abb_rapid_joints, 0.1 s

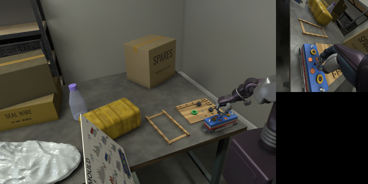R joints 117 60 -120 116 100 -40 -2, 467 -145 86, 2 2 -100, 59 80 3, 11, tips 12 27 104, 20 51 105, 5 49 105, -9 36 47, -18 35 42. Torso joints 480. Base. Camera -256 405 741, 84 -14 -52, -20 -98 -7
MoveAbsJ [116.8,59.8,-119.8,116.0,100.4,-40.3,-2.4], vmax, fine, tool0;
g_MoveTo 10.6;
Set_thumb [12.1,26.8,103.9];
Set_index [19.9,50.7,104.8];
Set_middle [5.4,49.3,104.9];
Set_ring [-8.8,36.0,46.8];
Set_little [-18.2,35.0,42.4];
Set_torso [480.5];
Set_base [0.0,0.0,0.0];

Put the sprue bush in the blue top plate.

MoveAbsJ [116.7,59.6,-119.8,116.0,100.2,-40.2,-2.2], vmax, fine, tool0;
g_MoveTo 0.0;
Set_thumb [13.1,37.1,100.9];
Set_index [18.4,44.5,102.7];
Set_middle [5.5,44.8,102.8];
Set_ring [-9.0,36.2,46.5];
Set_little [-17.5,34.2,43.0];
Set_base [0.1,0.0,0.0];
